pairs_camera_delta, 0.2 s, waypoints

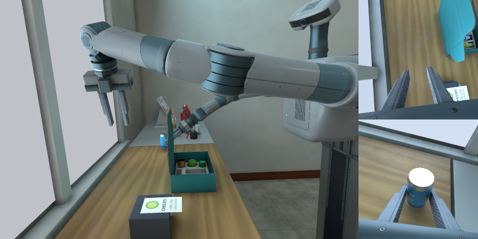R -77 132 1331, -78 63 1, -14 -19 97, 52. L -197 5 698, 5 84 54, 100 -5 -3, 40. Base. Camera 1248, -5 -98 -18

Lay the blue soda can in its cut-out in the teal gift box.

R: position x=+7 y=-16 z=-7 rotation rx=+8.9 ry=-6.7 rz=-2.1 grip=-5 | L: position x=+0 y=+0 z=+0 | base forward=+0 left=+0 turn_left=+0.0
